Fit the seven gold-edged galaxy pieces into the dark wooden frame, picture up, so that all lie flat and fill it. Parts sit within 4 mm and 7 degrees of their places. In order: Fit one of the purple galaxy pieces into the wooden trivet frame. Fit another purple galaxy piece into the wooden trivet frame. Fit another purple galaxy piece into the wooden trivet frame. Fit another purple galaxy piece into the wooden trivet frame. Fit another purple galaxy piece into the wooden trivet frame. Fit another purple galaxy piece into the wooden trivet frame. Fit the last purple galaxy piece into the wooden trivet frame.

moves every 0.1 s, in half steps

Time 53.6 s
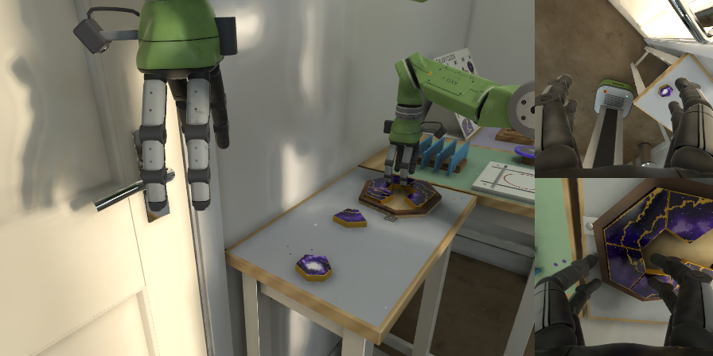C524 R583599471500600500448500415069t519457646i518543647m482543647r482458646e616539401 L481535338500600500501500600126t518574647i518426647m482426647r482574647e547490301

R502496496500498500500t500498500
hold
hold
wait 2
R503496499
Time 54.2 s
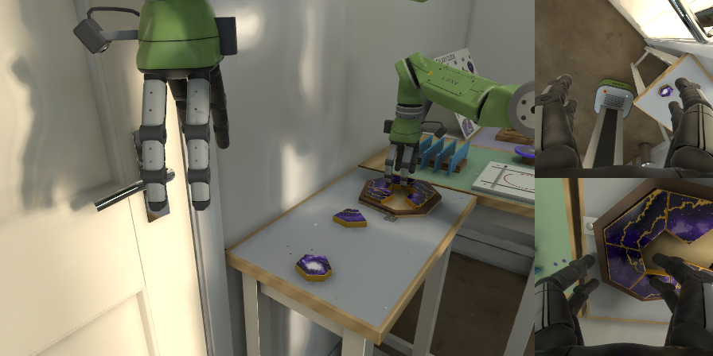C524 R583599471500600500449500414073t519456646i518544647m482544647r482456646e616539401 L481535338500600500501500600126t518574647i518426647m482426647r482574647e547490301

R503492499
R501486498
R497484492500502500500
R492482488
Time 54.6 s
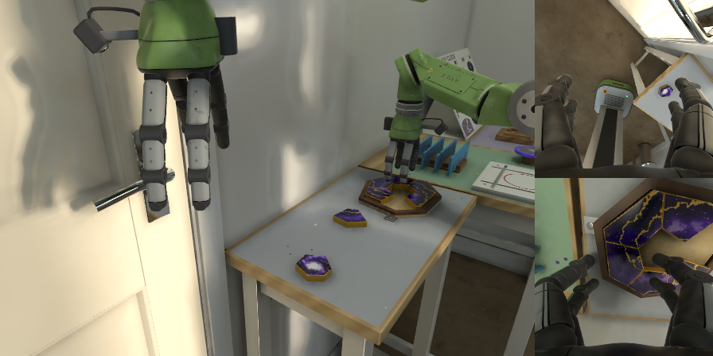C524 R583596470500600500448500415073t519456646i518544647m482544647r482456646e616539400 L481535338500600500501500600126t518574647i518426647m482426647r482574647e547490301

R480484476500506500500
R461490458500510500500
R443494439500514500500
R433498428500518500500
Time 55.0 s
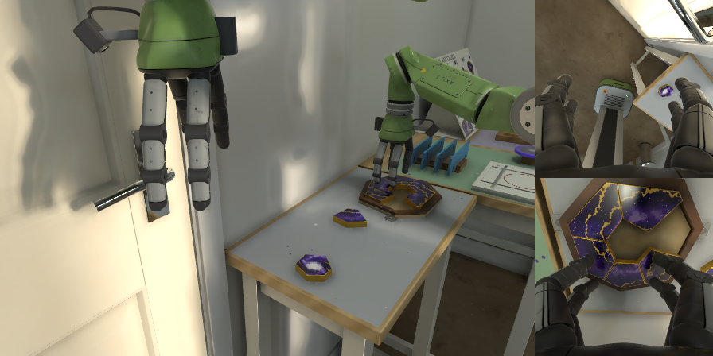C524 R573594460500600500441501419073t519456646i518544647m482544647r482456646e614540396 L481535338500600500501500600126t518574647i518426647m482426647r482574647e547490301

R426502423499518502500
R425506421499518502500
R425508421500520500500
R426512423498520499500
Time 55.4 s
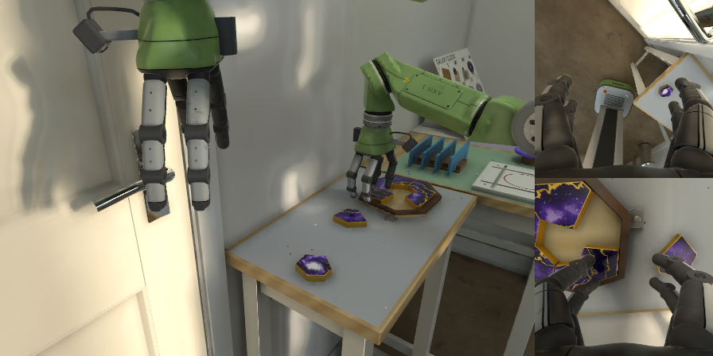C524 R556596443501600501429501429073t519456646i518544647m482544647r482456646e610542388 L481535338500600500501500600126t518574647i518426647m482426647r482574647e547490301

R431512428497518501500
R439508438499514502500
R456506451499510502500
R473504467499506502500
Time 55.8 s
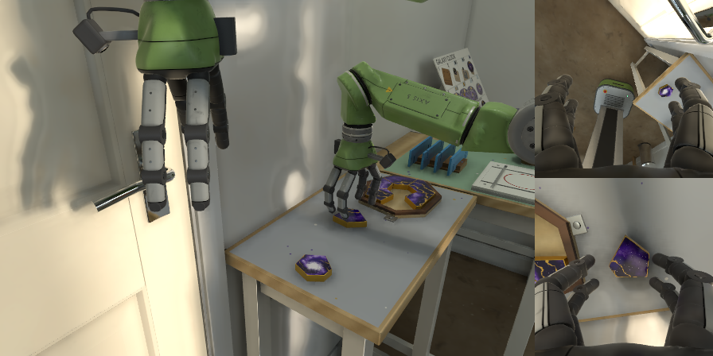C524 R544599431501600500423501437073t519456646i518544647m482544647r482456646e605543385 L481535338500600500501500600126t518574647i518426647m482426647r482574647e547490301

R487500484499504502500
R496498494
hold
hold
hold
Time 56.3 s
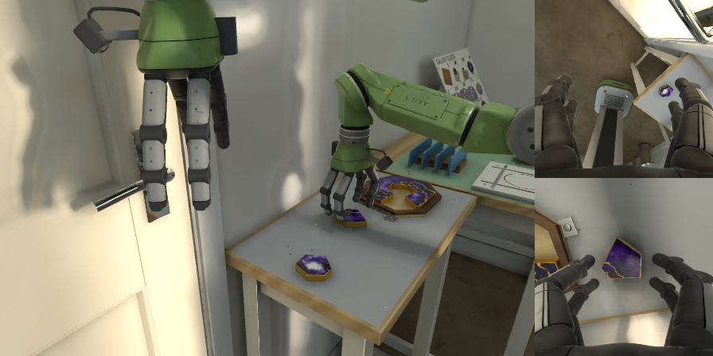C524 R542599430500600500422500438073t519456646i518544647m482544647r482456646e604543384 L481535338500600500501500600126t518574647i518426647m482426647r482574647e547490301

R501502498t500505500i500495500m500495500r500505500
R501508498
R501512498t500505500i500495500m500495500r500505500
R503516499t500505500i500495500m500495500r500505500
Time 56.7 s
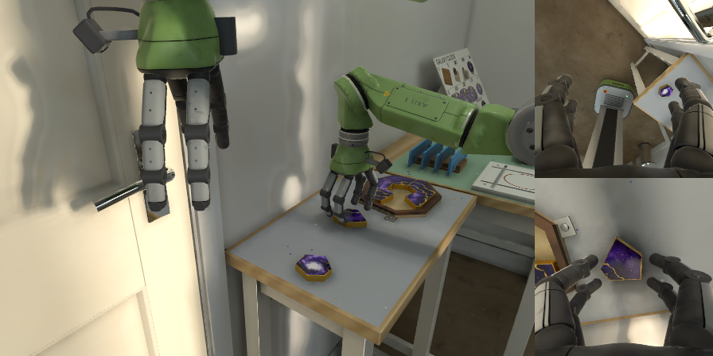C524 R542601430500600500422500438064t519460646i518540647m482540647r482460646e604543384 L481535338500600500501500600126t518574647i518426647m482426647r482574647e547490301

R503514499502498501500t500505500i500495500m500495500r500505500
R501510498t500505500i500495500m500495500r500505500
R502506496t500505500i500495500m500495500r500505500
Rt500505500i500495500m500495500r500505500
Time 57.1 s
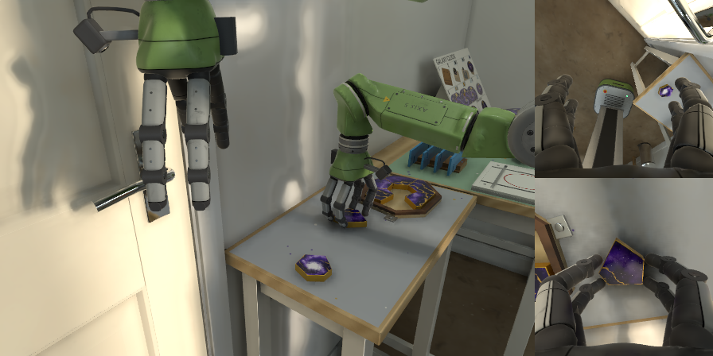C524 R542604430500600500422500437052t519466647i518535647m482535647r482466646e605544384 L481535338500600500501500600126t518574647i518426647m482426647r482574647e547490301

Rt500505500i500495500m500495500r500505500
Rt500501500i500499500m500499500r500499500
Rt500503499i500495499m500494499r500505499
Ri500494499r500506499
R501494498
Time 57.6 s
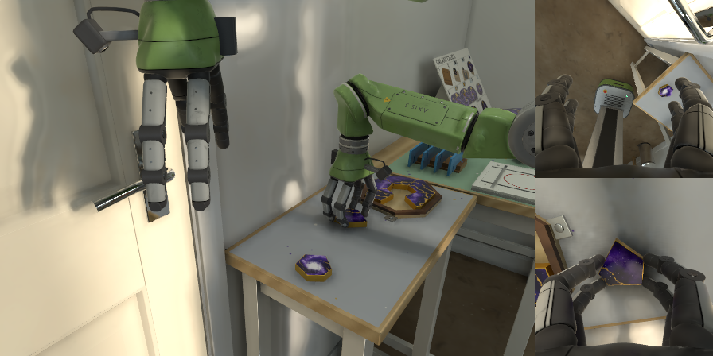C524 R542604430500600500422500437048t519469646i518533647m482533647r482467646e605544384 L481535338500600500501500600126t518574647i518426647m482426647r482574647e547490301

R501488498i500495499
R501478498
R505472498
R516468503
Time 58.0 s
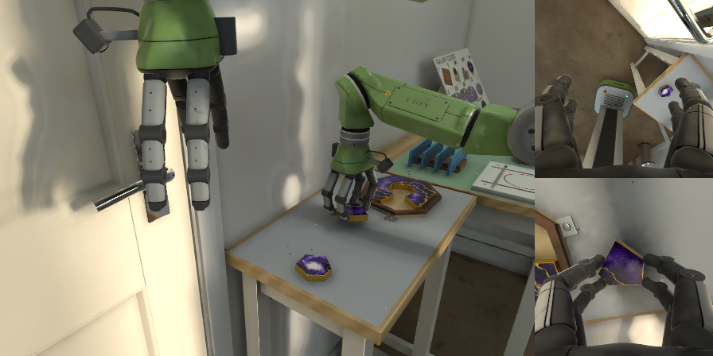C524 R543599430500600500423500437048t519469646i518532646m482533647r482467646e605543384 L481535338500600500501500600126t518574647i518426647m482426647r482574647e547490301

R530468511
R562476524
R591488536
R606502542
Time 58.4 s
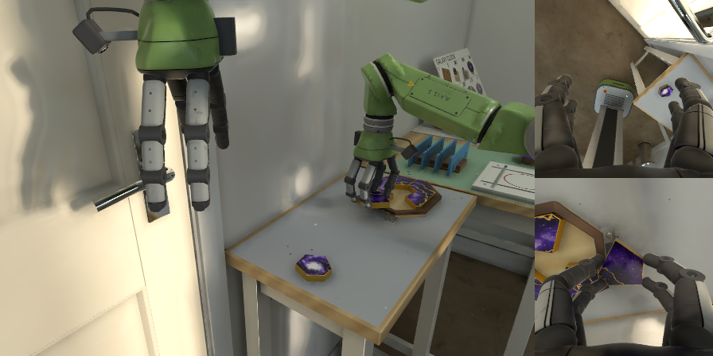C524 R558595436499600500422499437048t519469646i518532646m482533647r482467646e612544383 L481535338500600500501500600126t518574647i518426647m482426647r482574647e547490301

R602508541
R575508527
R543504516
R519502506
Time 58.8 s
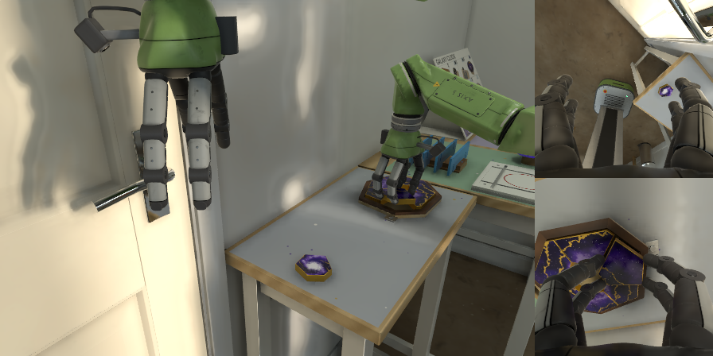C524 R572597442499600500422499437048t519468646i518532646m482533647r482467646e619546382 L481535338500600500501500600126t518574647i518426647m482426647r482574647e547490301

hold
hold
hold
R502498496500502500500
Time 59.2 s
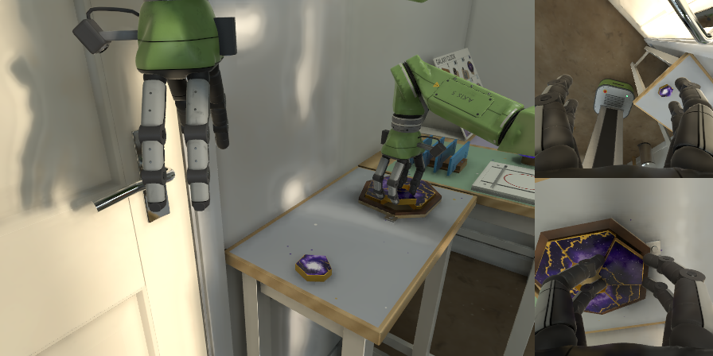C524 R572597442500600500422500437048t519468646i518532646m482533647r482467646e619546382 L481535338500600500501500600126t518574647i518426647m482426647r482574647e547490301

R500500496500504500500
R500504496
R500506496
R502504496
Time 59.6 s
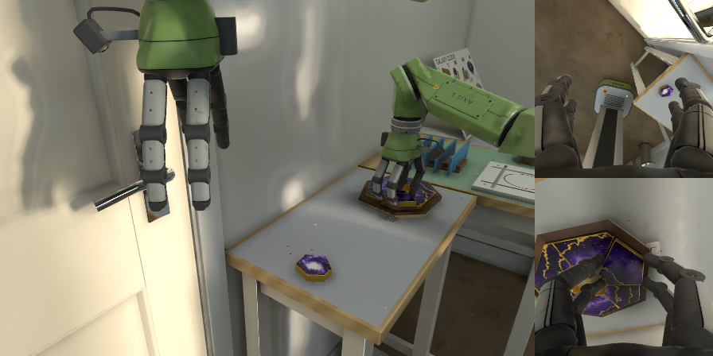C524 R572598442500600500421500438048t519468646i518532646m482533647r482467646e619546381 L481535338500600500501500600126t518574647i518426647m482426647r482574647e547490301

R501502498
hold
R503498499
R503498499500498500500
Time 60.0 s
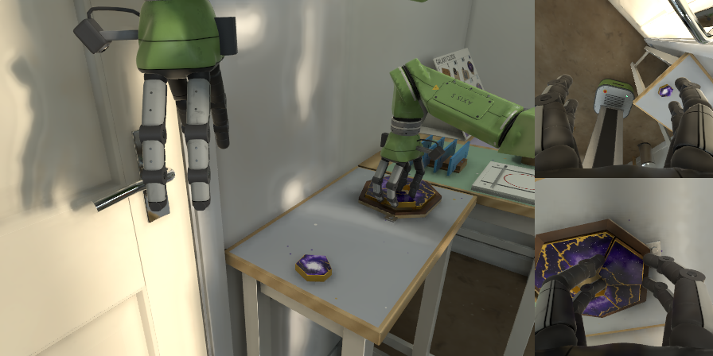C524 R572599442500600500422500438048t519468646i518532646m482533647r482467646e619546381 L481535338500600500501500600126t518574647i518426647m482426647r482574647e547490301

R503498499
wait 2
R501498498
hold
Ri500497499m500496499r500504499
Rt500501500i500499500m500499500r500501500
Rt500499500i500501500m500501500r500499500
Rt500498500i500501500m500501500r500499500
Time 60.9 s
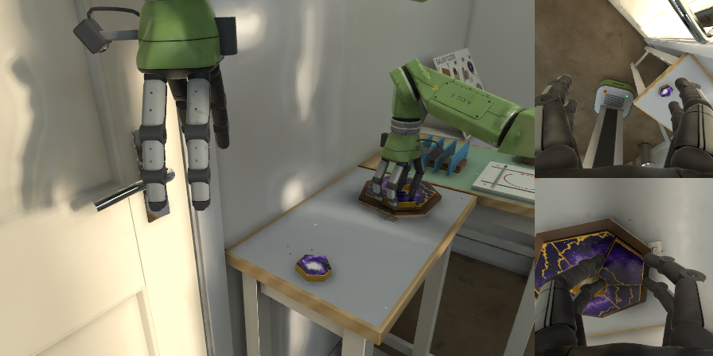C524 R572599442500600500422500438049t519468646i518533647m482534647r482466647e619546382 L481535338500600500501500600126t518574647i518426647m482426647r482574647e547490301

Rt500498500i500502500m500502500r500498500
Rt500497500i500503500m500503500r500497500
Rt500494500i500506500m500506500r500494500
Rt500490500i500509500m500509500r500491500
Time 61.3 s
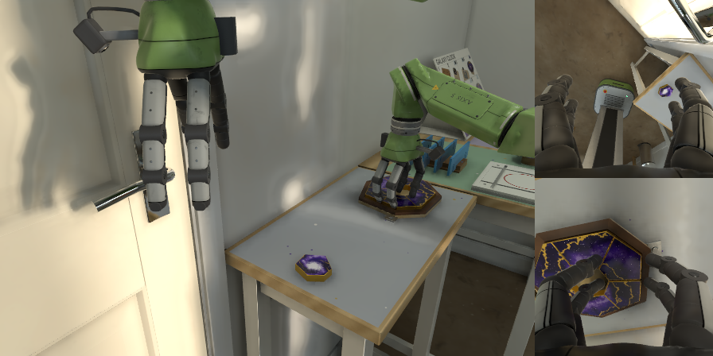C524 R572599442500600500422500438056t519464646i518536646m482537647r482463647e619546382 L481535338500600500501500600126t518574647i518426647m482426647r482574647e547490301

Rr500493500
hold
hold
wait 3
R503496499
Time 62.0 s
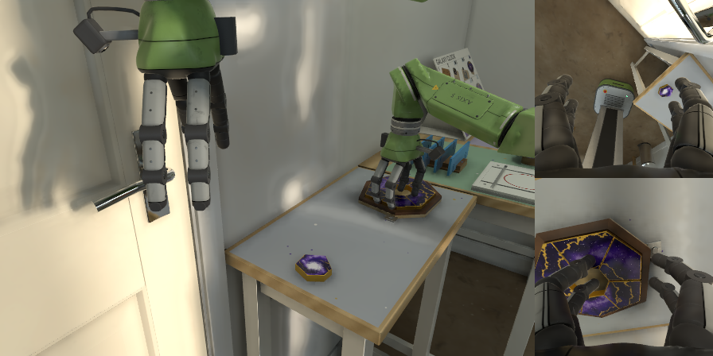C524 R572599442500600500422500438071t519456646i518543646m482544647r482456647e619546382 L481535338500600500501500600126t518574647i518426647m482426647r482574647e547490301

hold
R501494498
R502490496
R500484496
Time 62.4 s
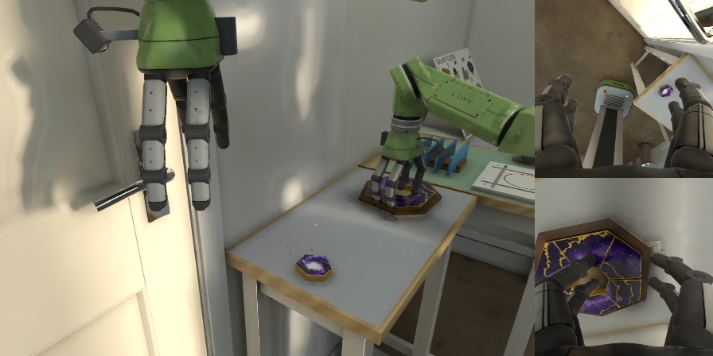C524 R572598442500600500422500438071t519456646i518543646m482544647r482456647e619546382 L481535338500600500501500600126t518574647i518426647m482426647r482574647e547490301

R493482491500502500500
R485482483500506500500
R468488463500510500500
R450492444500516500500
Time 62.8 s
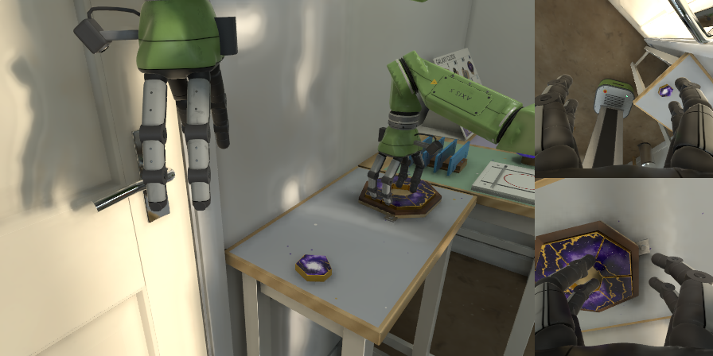C524 R568595438500600500419500441071t519456646i518544646m482544647r482456647e618546381 L481535338500600500501500600126t518574647i518426647m482426647r482574647e547490301

R433494428500522500500
R422496417500524500500
R419498414499526502500
R420502412499526502500
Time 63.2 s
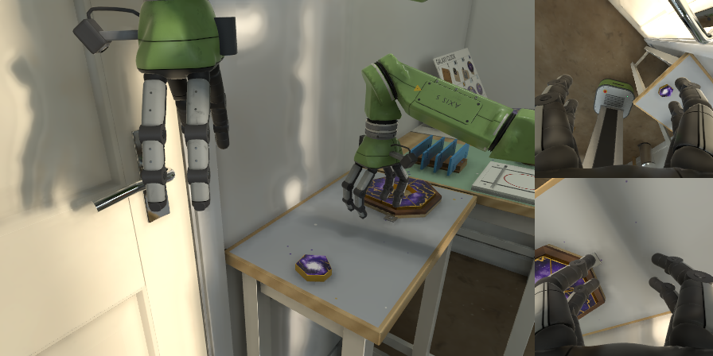C524 R552594421501600500410501456071t519456646i518544646m482544647r482456647e613546377 L481535338500600500501500600126t518574647i518426647m482426647r482574647e547490301

R417504413499526502500
R419508414499526502500
R419510414499526502500
R421510415499526502500
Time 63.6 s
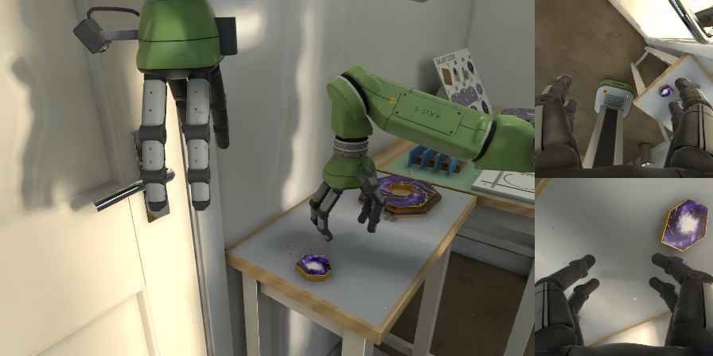C524 R533597403501600501403501475071t519456646i518544646m482544647r482456647e604546374 L481535338500600500501500600126t518574647i518426647m482426647r482574647e547490301

R429508422499522502500
R440508436498518504500
R460504457498512504500
R480502476499508502500
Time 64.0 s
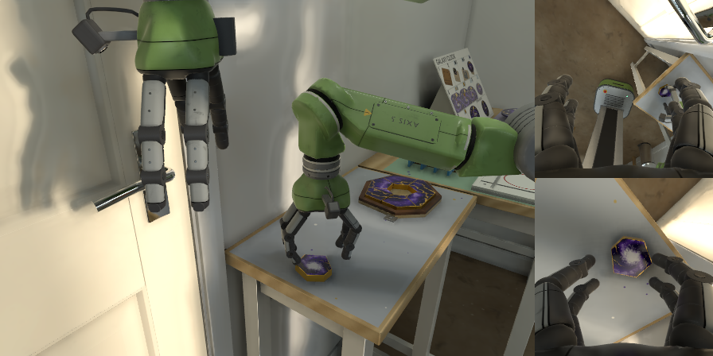C524 R520599389501600500401501489071t519456646i518544646m482544647r482456647e595544371 L481535338500600500501500600126t518574647i518426647m482426647r482574647e547490301

R494500489
hold
hold
hold
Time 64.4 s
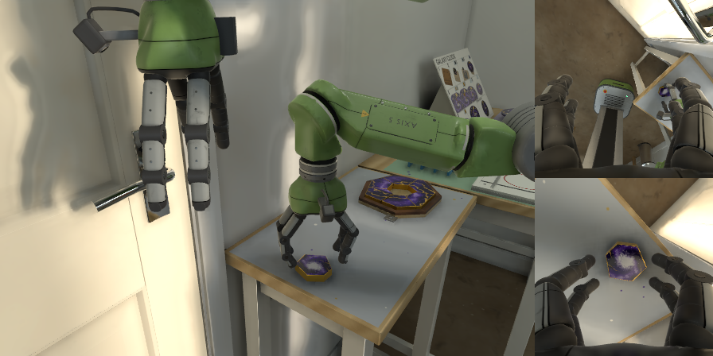C524 R519599388500600500400500491071t519456646i518544646m482544647r482456647e594543371 L481535338500600500501500600126t518574647i518426647m482426647r482574647e547490301

hold
hold
R502498501
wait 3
R501504498t500505500i500495500m500495500r500505500
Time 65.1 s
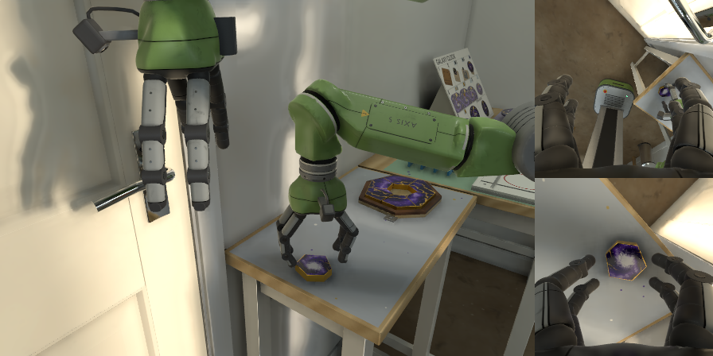C524 R519599388500600500400500490071t519456646i518544646m482544647r482456647e594543371 L481535338500600500501500600126t518574647i518426647m482426647r482574647e547490301

R501508498
R503514499t500505500i500495500r500505500
R503516499t500505500i500495500m500495500r500505500
R503514499t500505500i500495500m500495500r500505500
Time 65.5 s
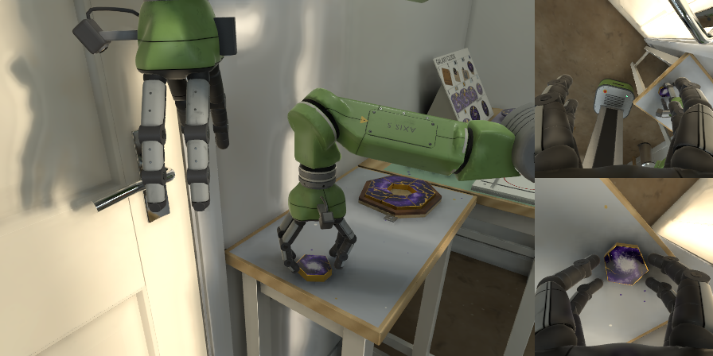C524 R519602388500600500400500490058t519463646i518537646m482538647r482462647e595544371 L481535338500600500501500600126t518574647i518426647m482426647r482574647e547490301

R503510499t500505500i500495500m500495500r500505500
R503506499t500505500i500495500m500495500r500505500
Rt500505500i500495500m500495500r500505500
Rt499500500i500499500m500494500r500505500
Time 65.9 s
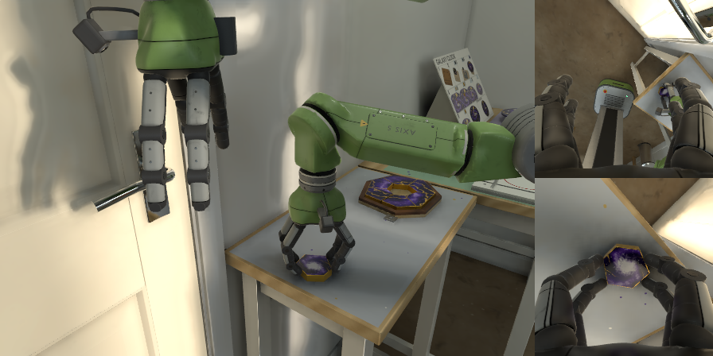C524 R519604388500600500400500491050t519467647i518534647m482532647r482468647e595544371 L481535338500600500501500600126t518574647i518426647m482426647r482574647e547490301

Rt500499500i500501500m500494500r500505500
Rm500498500r500501500
R501498498t500505499i500494499m500495498r500505499
R501494498
R503490499m500495499
R503480499r500505499
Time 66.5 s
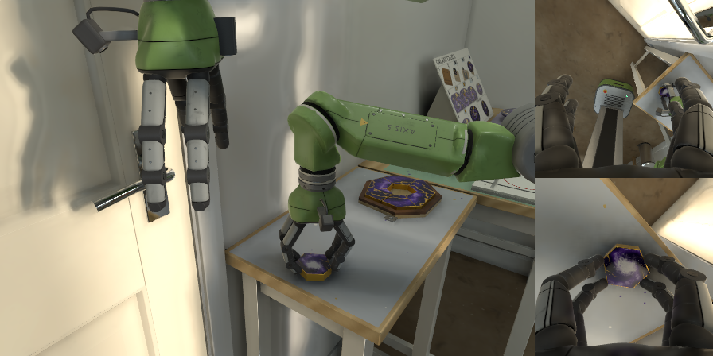C524 R519603388500600500400500490050t518468646i518533646m482530646r482469647e595544371 L481535338500600500501500600126t518574647i518426647m482426647r482574647e547490301

R503472499
R508468506500504500500m500495499
R516468518500510500500
R535476536500518500500
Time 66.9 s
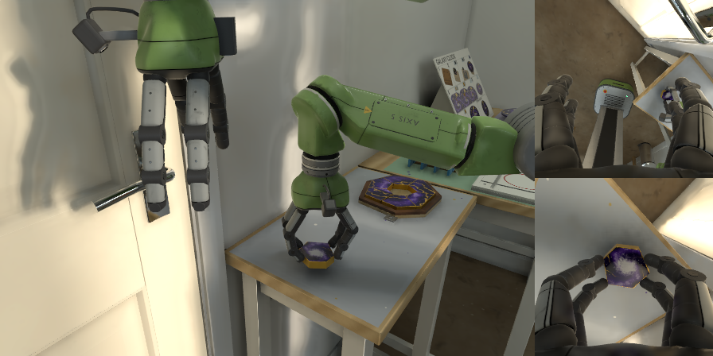C524 R521597390500600500400500494050t518468646i518533646m482530647r482469646e596544371 L481535338500600500501500600126t518574647i518426647m482426647r482574647e547490301

R554486557500528500500
R569494574500538500500
R579498585501546498500
R582498589501548498500
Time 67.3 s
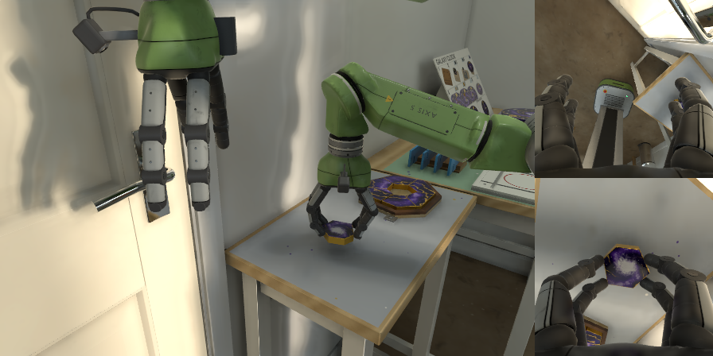C524 R535595405499600500402499521050t518468646i518533646m482530647r482469646e605546375 L481535338500600500501500600126t518574647i518426647m482426647r482574647e547490301

R584498589501546498500
R584500589501546498500
R583500591501548498500
R583502591501548498500
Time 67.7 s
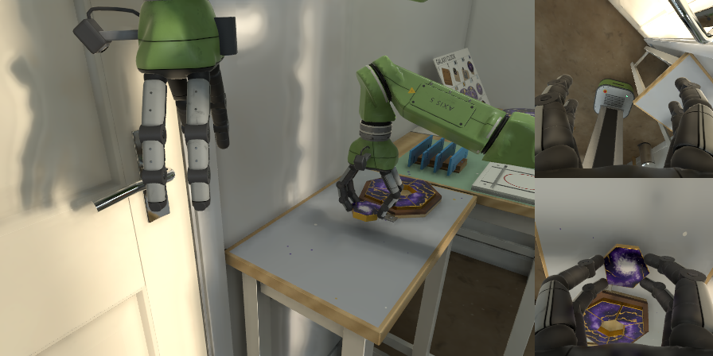C524 R553595425499600499416500554050t518468646i518533646m482530647r482469646e613548379 L481535338500600500501500600126t518574647i518426647m482426647r482574647e547490301

R583504591501548498500
R583504591503548499500
R580504588503546499500
R571504578501540498500
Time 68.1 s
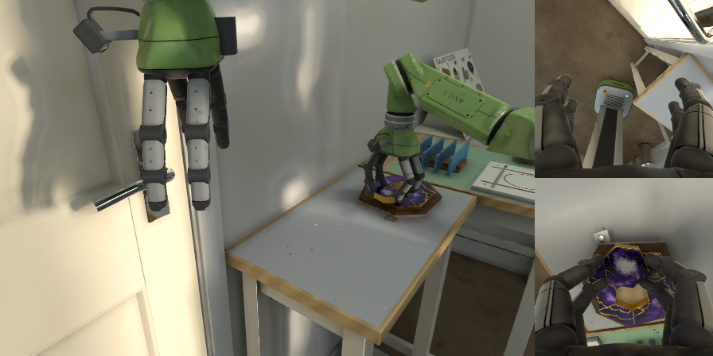C524 R570596446499600499440500580050t518468646i518533646m482530647r482469646e617548385 L481535338500600500501500600126t518574647i518426647m482426647r482574647e547490301

R560502564501534498500
R542502544503524499500
R525500523503512499500
R511498509
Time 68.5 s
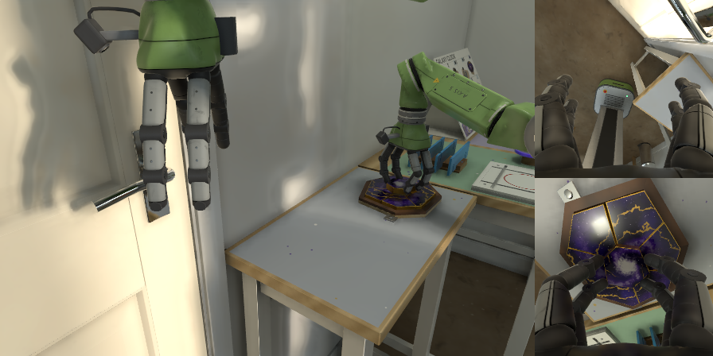C524 R580597456500600499456500590050t518468646i518533646m482530647r482469646e618547390 L481535338500600500501500600126t518574647i518426647m482426647r482574647e547490301

R503498499502502501500
R502498496
hold
hold
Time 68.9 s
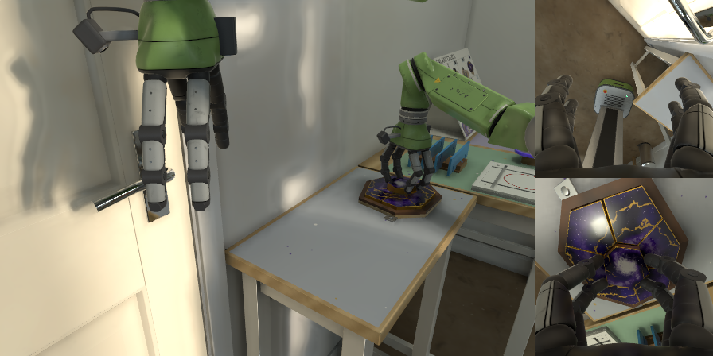C524 R580597456500600500457500590050t518468646i518533646m482530647r482469646e618547390 L481535338500600500501500600126t518574647i518426647m482426647r482574647e547490301

hold
hold
R499496497
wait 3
R503498497
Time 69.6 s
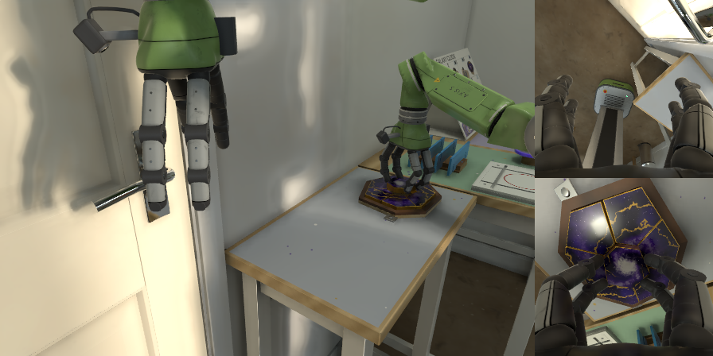C524 R580597456500600500457500590050t518468646i518533646m482530647r482469646e618547390 L481535338500600500501500600126t518574647i518426647m482426647r482574647e547490301

R504500495500502500500
R504502495
R503504497
R501504498
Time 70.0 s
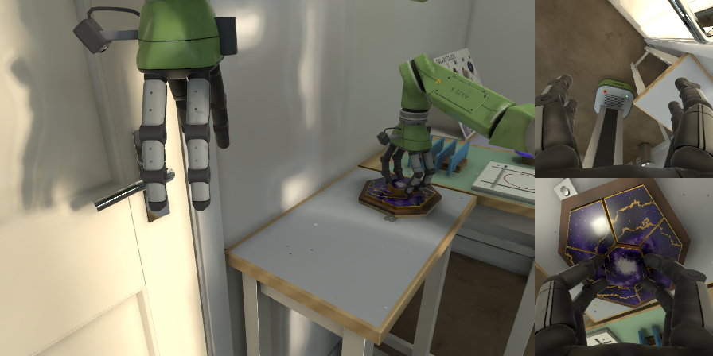C524 R581598456500600500458500591050t518468646i518533646m482530647r482469646e619548390 L481535338500600500501500600126t518574647i518426647m482426647r482574647e547490301

R501502498
hold
R503500499
hold
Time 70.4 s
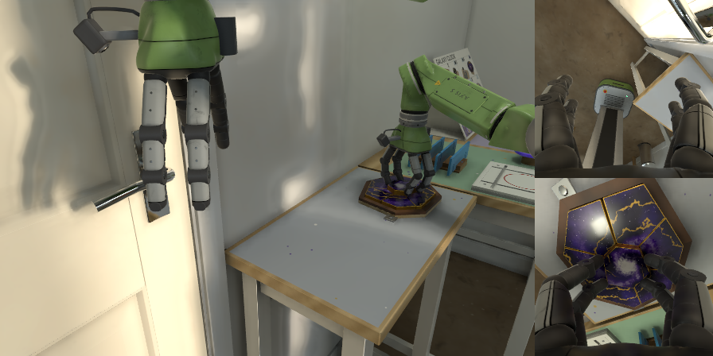C524 R581599456500600500458500591050t518468646i518533646m482530647r482469646e619548390 L481535338500600500501500600126t518574647i518426647m482426647r482574647e547490301

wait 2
Rt500502500i500497500m500498500r500503500
R502496496t500499500i500499500m500499500r500501500
Ri500501500m500501500r500499500
R501496498t500498500i500502500m500502500r500498500
R501492498t500498500i500503500m500503500r500497500
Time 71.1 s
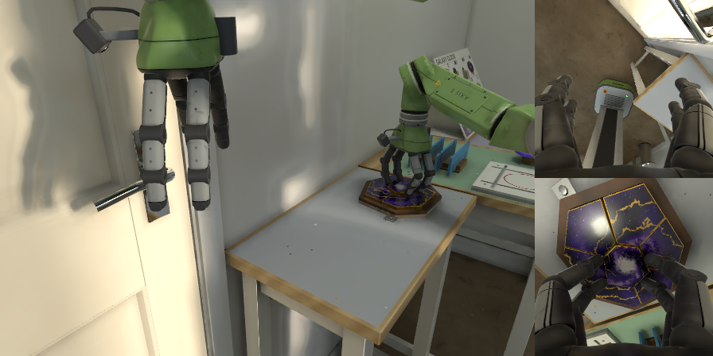C524 R581599456500600500458500591053t518466646i518535647m482532647r482468647e619548389 L481535338500600500501500600126t518574647i518426647m482426647r482574647e547490301

R501488498t500497500i500503500m500503500r500497500
R501476498t500492500i500508500m500510500r500491500
R501462498t500487500i500513500m500515500r500486500
R500452496t500485500i500515500m500517500r500483500
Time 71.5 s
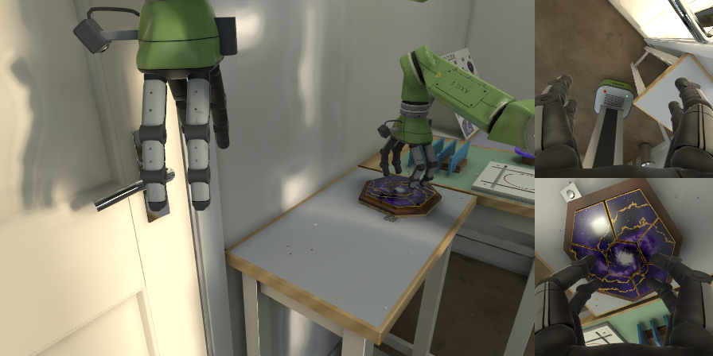C524 R580592456499600500458499591073t518455647i518545647m482543647r482457647e618547390 L481535338500600500501500600126t518574647i518426647m482426647r482574647e547490301

R498446495i500510500
R495444496
R491444496
R489450495
